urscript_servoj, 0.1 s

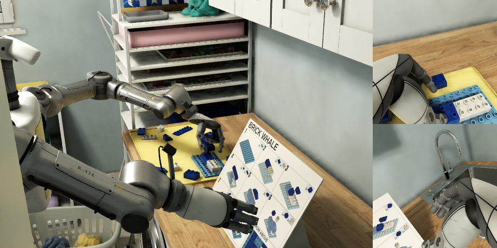R joints 24 133 -56 119 -42 -10 -129, 536 -513 245, 67 47 -57, 57 -82 0, 49, tips 13 18 134, 25 83 135, 7 84 136, -11 84 131. L joints 61 66 -65 110 61 -47 78, 700 199 55, -4 -47 -88, -100 -4 7, 26, tips 14 -22 134, 17 -80 136, 7 -47 80, -11 -44 71. Torso joints 699. Base. Camera 221 -1362 796, 22 90 -36, 97 -25 -4
servoj([0.4182, 2.3185, -0.9696, 2.0701, -0.7306, -0.1739, -2.2450]) # right
rq_move(133) # right
set_thumb([0.013, 0.018, 0.134]) # right
set_index([0.025, 0.083, 0.135]) # right
set_middle([0.007, 0.084, 0.136]) # right
set_ring([-0.011, 0.084, 0.131]) # right
servoj([1.0589, 1.1443, -1.1276, 1.9136, 1.0568, -0.8257, 1.3614]) # left
rq_move(191) # left
set_thumb([0.014, -0.022, 0.134]) # left
set_index([0.017, -0.080, 0.136]) # left
set_middle([0.007, -0.047, 0.080]) # left
set_ring([-0.011, -0.044, 0.071]) # left
set_torso([0.699])
set_base([0.000, 0.000, 0.0000])

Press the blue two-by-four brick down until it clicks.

servoj([0.4214, 2.3198, -0.9720, 2.0714, -0.7319, -0.1733, -2.2441]) # right
rq_move(134) # right
set_middle([0.007, 0.084, 0.135]) # right
set_ring([-0.011, 0.085, 0.131]) # right
servoj([1.0840, 1.1175, -1.1393, 1.8539, 1.1392, -0.8376, 1.3084]) # left
set_base([0.000, 0.000, 0.0001])
